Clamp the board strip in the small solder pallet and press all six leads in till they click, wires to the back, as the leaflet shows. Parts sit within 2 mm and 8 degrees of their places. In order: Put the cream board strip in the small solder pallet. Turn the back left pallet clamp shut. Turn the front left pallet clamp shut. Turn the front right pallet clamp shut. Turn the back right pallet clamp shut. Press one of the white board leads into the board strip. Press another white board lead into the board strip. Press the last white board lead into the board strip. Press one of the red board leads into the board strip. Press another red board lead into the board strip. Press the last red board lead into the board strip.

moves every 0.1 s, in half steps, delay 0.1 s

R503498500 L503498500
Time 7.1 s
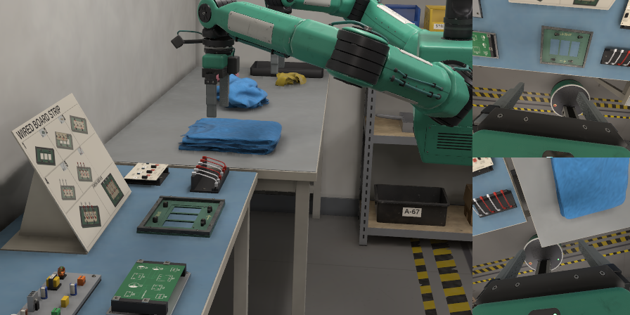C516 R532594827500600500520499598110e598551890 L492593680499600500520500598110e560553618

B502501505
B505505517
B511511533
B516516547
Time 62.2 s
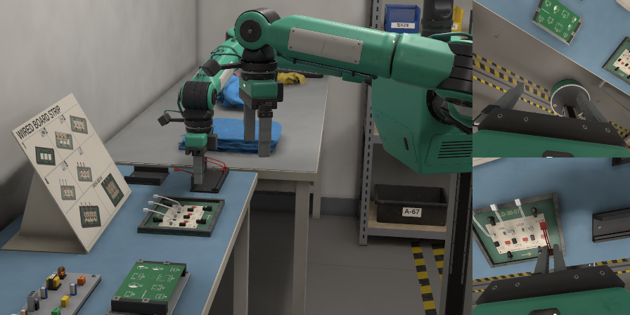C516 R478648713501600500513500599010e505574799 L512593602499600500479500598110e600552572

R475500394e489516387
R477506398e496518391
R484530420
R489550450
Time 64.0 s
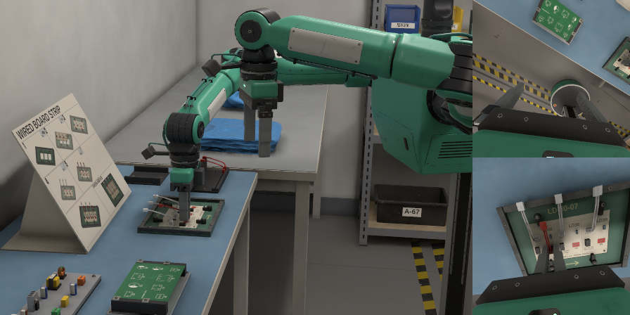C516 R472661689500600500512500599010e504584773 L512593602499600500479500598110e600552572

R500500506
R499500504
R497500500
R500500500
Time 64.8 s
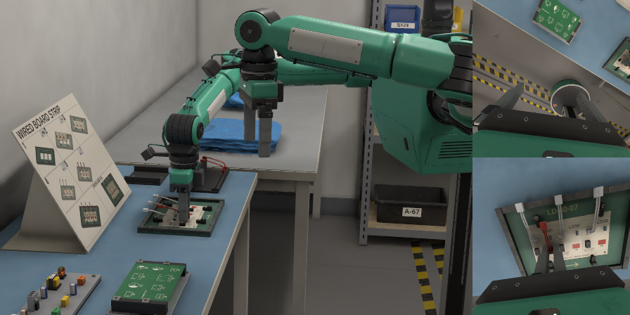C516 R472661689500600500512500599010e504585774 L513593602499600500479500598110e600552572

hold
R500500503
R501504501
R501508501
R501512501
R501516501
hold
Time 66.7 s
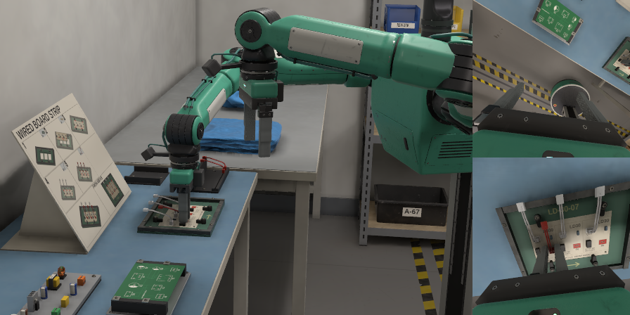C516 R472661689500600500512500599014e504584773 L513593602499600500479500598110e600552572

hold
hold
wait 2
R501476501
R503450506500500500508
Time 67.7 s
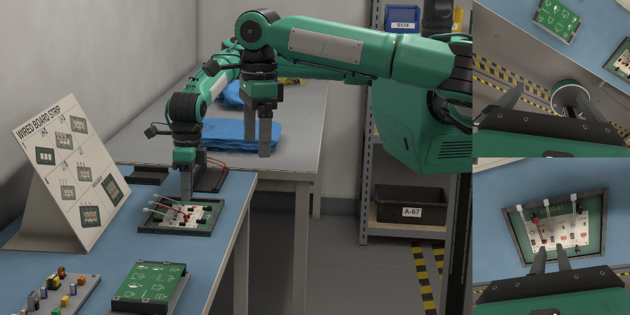C516 R474648698500600500512500599022e504576785 L513593602499600500479500598110e600552572

R523498608e509488603
R525500609
R525500609
R525498609
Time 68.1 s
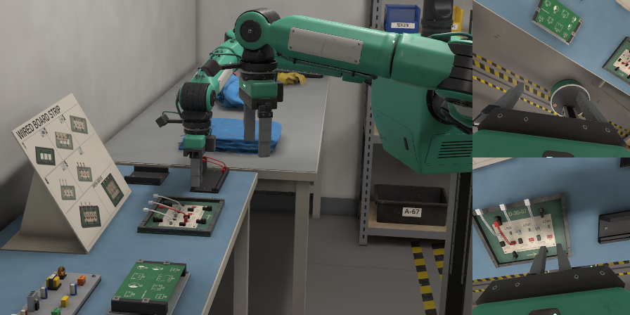C516 R479648721500600500512500599022e507574808 L512593602499600500479500598110e600552572

R525498609e531496599
R523500611e537494596
R525500609e541500592
R526500611501502499500e547504591
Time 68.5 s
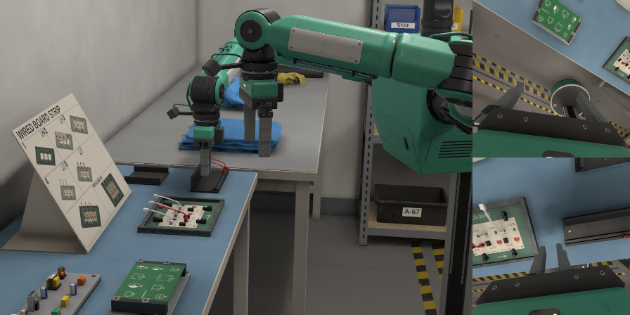C516 R484648744500600499512501599022e515573830 L512593602499600500479500598110e600552572

R523498608e552502588
R523500611e558504585
R525500609e565508586
R525500606e569506582
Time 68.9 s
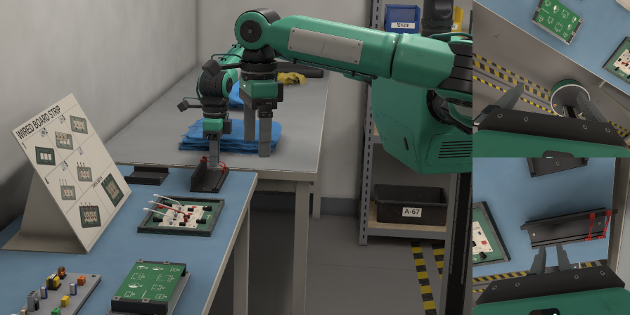C516 R489648767500600500513500599022e528574849 L512593602499600500479500598110e600552572

R523508594
R518516578
R512522546
R505524515
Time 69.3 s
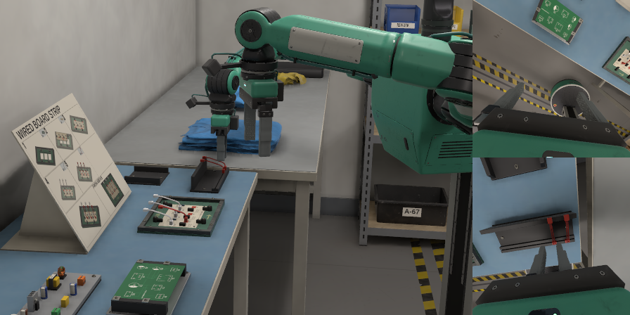C516 R493651783500600499513501599022e539576861 L513592602499600500479500598110e600552572

R501516501
hold
hold
hold
R500512500
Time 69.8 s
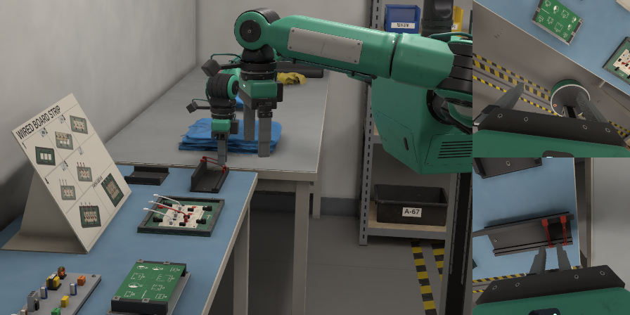C516 R493653783500600500513500599022e539577861 L512593602499600500479500598110e600552572

R500528500
R500530500
R500520500
R503510500
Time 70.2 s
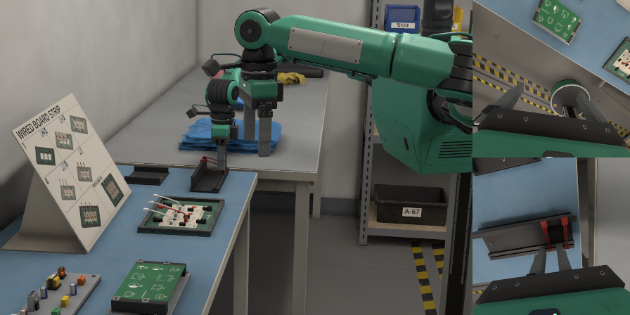C516 R492658783501600500513500599022e538579860 L512593602499600500479500598110e600552572

R503502500
hold
R500498500499500501478
hold
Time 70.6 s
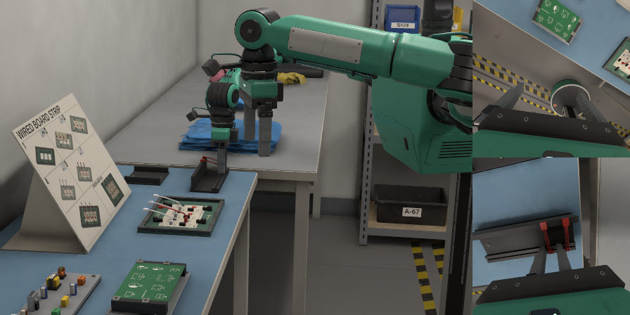C516 R492659783500600500513500599022e538579860 L512593602499600500479500598110e600552572

R503498500
hold
hold
hold
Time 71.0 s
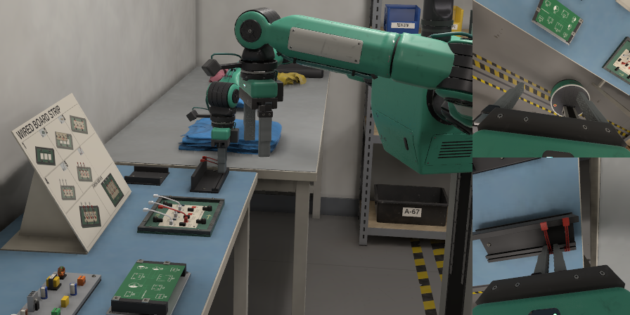C516 R492659783500600499513501599010e538579860 L512593602499600500479500598110e600552572

R501484501
R501468499
R499446489e491478489
R495436473
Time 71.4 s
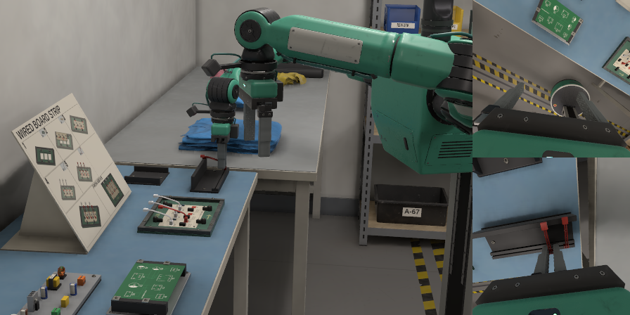C516 R492653782500600499513501599010e538577860 L512592602499600500479500598110e600552572

R487452443
R482482413
R478496399e425488416
R478500396
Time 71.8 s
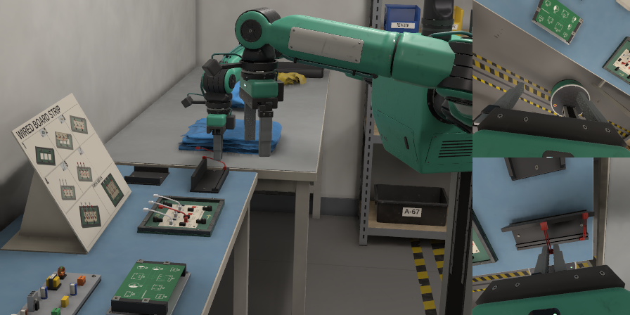C516 R488647766500600500513500599010e527574848 L512593602499600500479500598110e600552572

R480500398
R478500399
R479500402e448498406
R478500399
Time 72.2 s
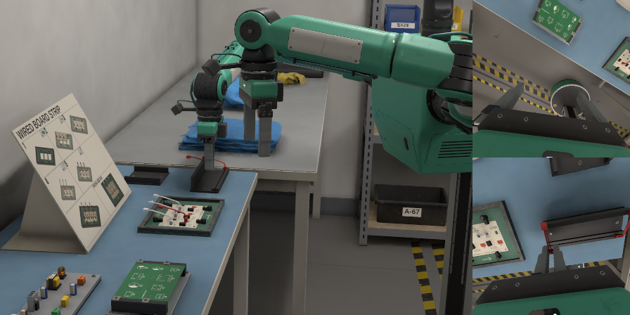C516 R483648745500600500513500599010e515573830 L512593602499600500479500598110e600552572

R478498399500498500500
R478500399
R479500402e470504402
R479500402
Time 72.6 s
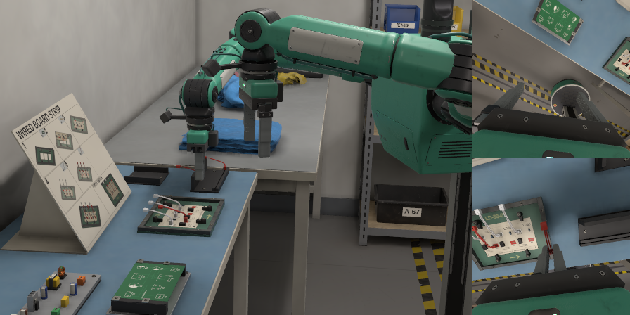C516 R478648723501600501512499599010e507574809 L512593602499600500479500598110e600552572

R479500402
R480508406
R486528433
R491548459e496528451
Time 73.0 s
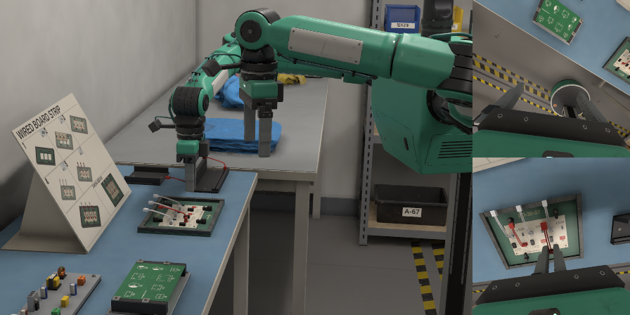C516 R474651704501600501512499599010e504577789 L512593602499600500479500598110e600552572

R495546487
R500530500
R502514504
hold
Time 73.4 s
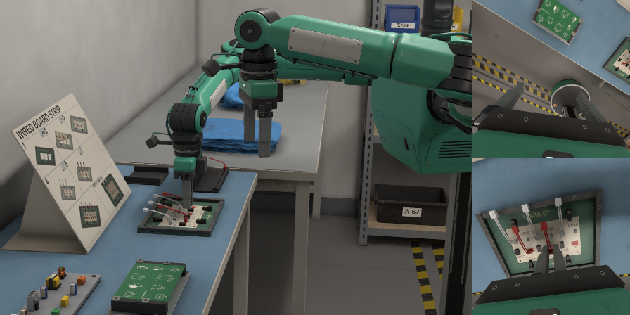C516 R473658702500600500512500599010e504581787 L512593602499600500479500598110e600552572

R501500501
hold
hold
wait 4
R503506503
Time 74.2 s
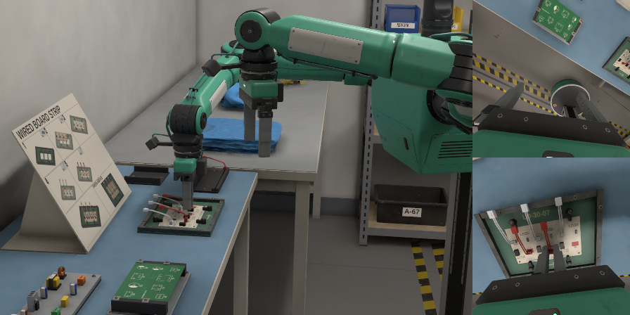C516 R473658702500600500512500599010e504581786 L512593602499600500479500598110e600552572

R504512504
R504512504
R501506501
R502502504
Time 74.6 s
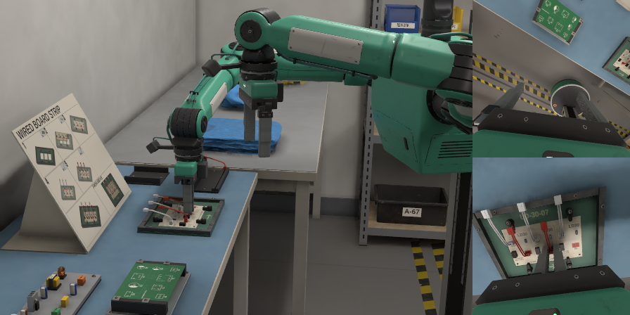C516 R474661702500600500512500599010e504582787 L512593602499600500479500598110e600552572

R500500506
R499500504
R499500499
R500500500
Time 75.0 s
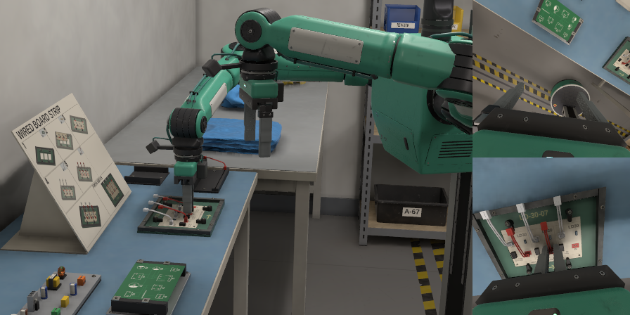C516 R473661702500600500512500599010e504582786 L512593602499600500479500598110e600552572

R500502506
hold
hold
hold
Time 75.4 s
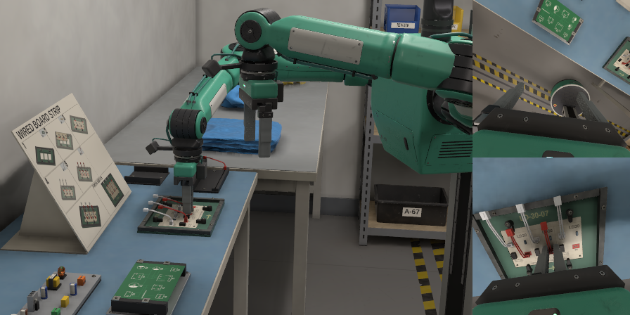C516 R473661702500600500512500599010e504583787 L512593602499600500479500598110e600552572

R501504501
R501508501
R501512501
R501516501
hold
R501512501
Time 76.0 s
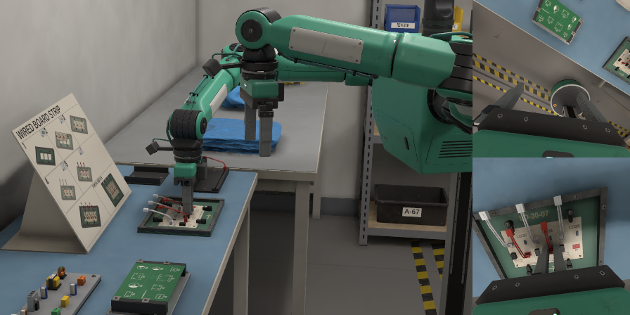C516 R473662702500600500512500599010e504583786 L513593602499600500479500598110e599552572

R501504501
R501498501
R501496501
hold
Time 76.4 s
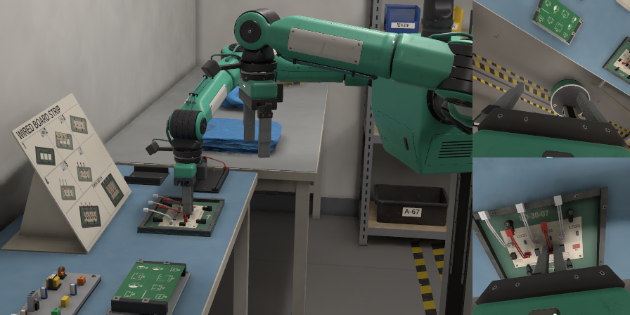C516 R473661702500600500512500599010e504583786 L512593602499600500479500598110e600552572

hold
R500496503499500501510
R500496503499500501504
hold
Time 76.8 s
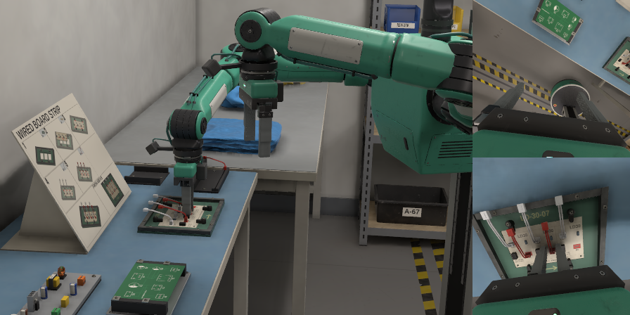C516 R473661702500600500512500599017e504583787 L512593602499600500479500598110e600552572

hold
hold
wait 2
R501476501
R503454506500500500508e500472500
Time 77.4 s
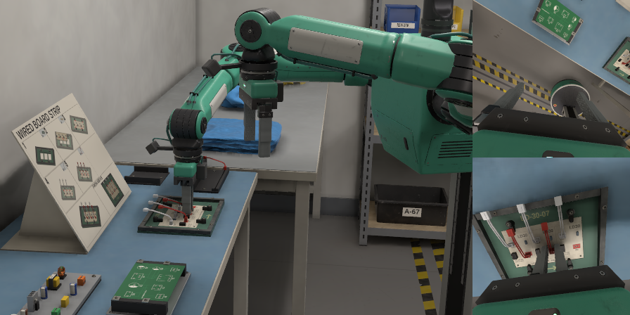C516 R473661702500600500512500599014e504582787 L512593602499600500479500598110e600552572

R507434522
R513434545
R518454576
R521482595
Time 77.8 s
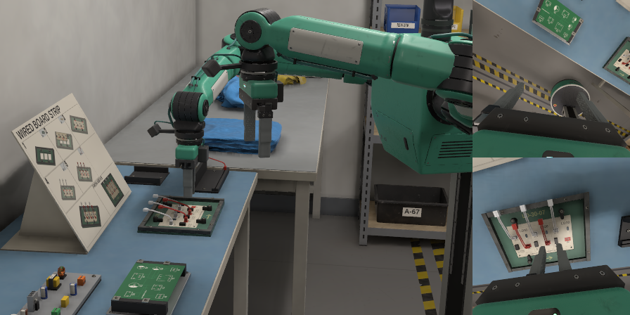C516 R475648708499600500512500599022e505574797 L513593602499600500479500598110e600552572

R523498602e518494593
R525500604e524492592
R526498605501502499500e530496595
R526498605e534498590
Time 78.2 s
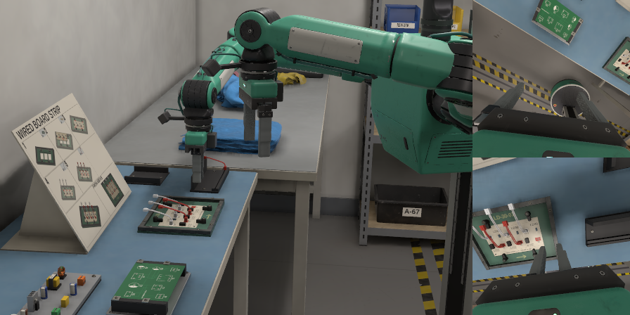C516 R479648729499600499512501599022e510573818 L512593602499600500479500598110e600552572

R526500605
R525500604
R526500605
R526498605e555502585
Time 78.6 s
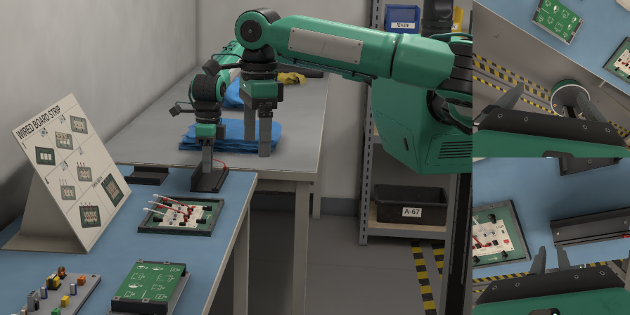C516 R485648751500600500513500599022e520573838 L512593602499600500479500598110e600552572

R525498604e559502581
R525498604e563502576
R525500604
R523500602
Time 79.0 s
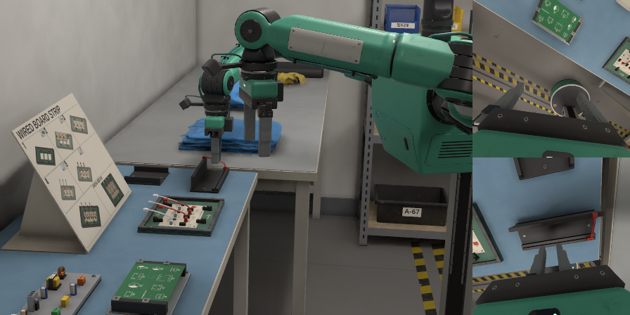C516 R490648773500600500513500599022e534574856 L512593602499600500479500598110e600552572

R523508591
R519518571
R512524541
R505524515
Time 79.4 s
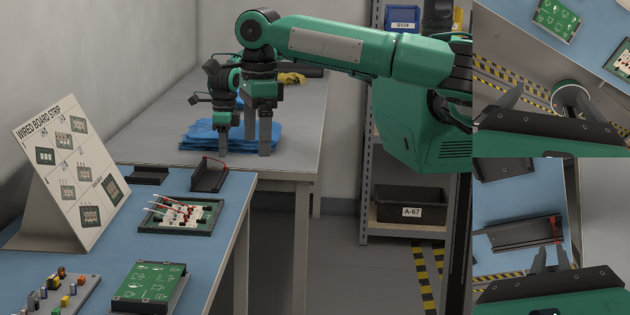C516 R494650790500600499513501599022e545578866 L513592602499600500479500598110e600552572

R501514501
hold
hold
hold
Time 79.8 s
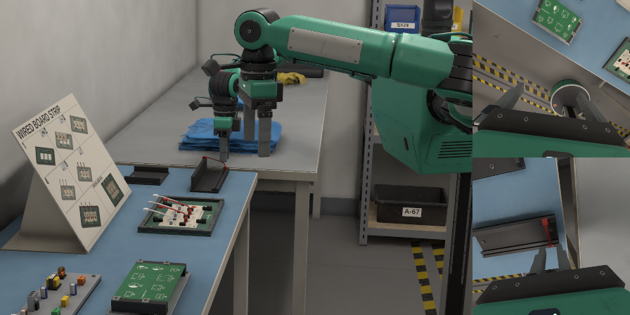C516 R494653791500600500513500599022e545578866 L512593602499600500479500598110e599552572

hold
hold
R501498499
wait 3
R500514500
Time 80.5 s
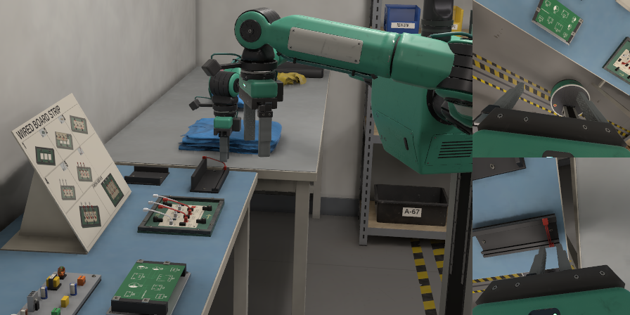C516 R494653791500600500513500599022e545578866 L512593602499600500479500598110e599552572

R500528500
R500530500
R500522500
hold
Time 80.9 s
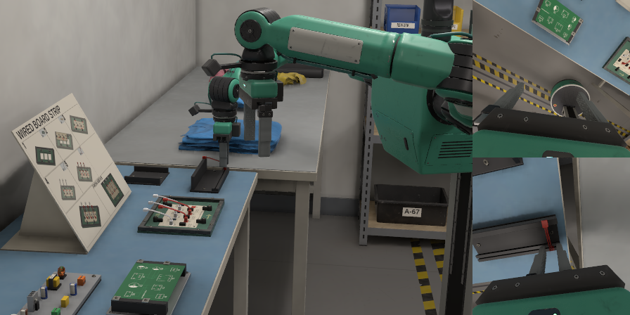C516 R493658791501600500513500599022e544580865 L512593602499600500479500598110e599552572

hold
hold
R501498501500500500478
hold
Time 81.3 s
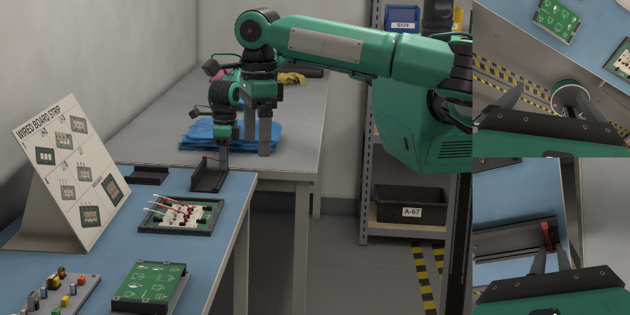C516 R493659791500600500513500599012e544580865 L512593602499600500479500598110e600552572

hold
hold
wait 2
R503484500e499490499
R503466497e500484500
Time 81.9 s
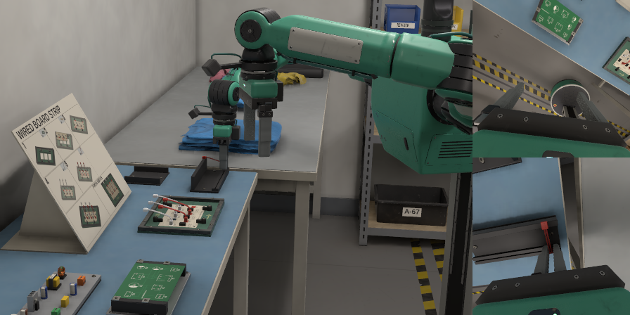C516 R493658791501600500513500599010e544579865 L512593602499600500479500598110e600552572

R498446485e491480492
R493436466
R487454434
R480482406
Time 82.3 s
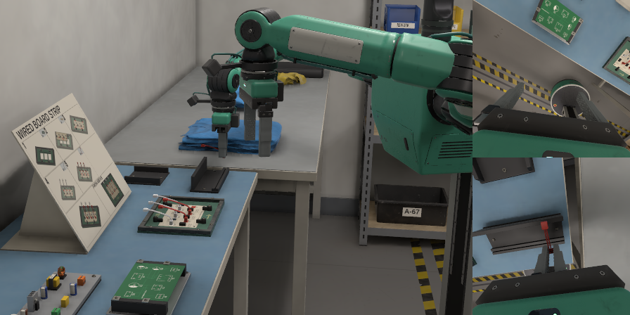C516 R492647783500600500513500599010e539575861 L513592602499600500479500598110e599552572

R477498395
R475500394e426488418
R477500392e428488410
R477500395
